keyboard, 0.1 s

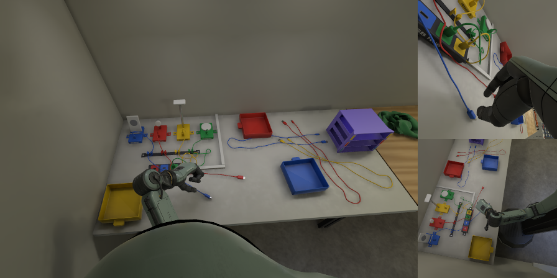R -56 765 363, 47 87 -14, 34 -4 94, 11, tips 20 35 148, 21 78 151, 8 52 90, -13 48 80. Base. Head -17 51. Camera 848, 0 78 62, 100 0 0

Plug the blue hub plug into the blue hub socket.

> d7 f5 s5 e3 x1
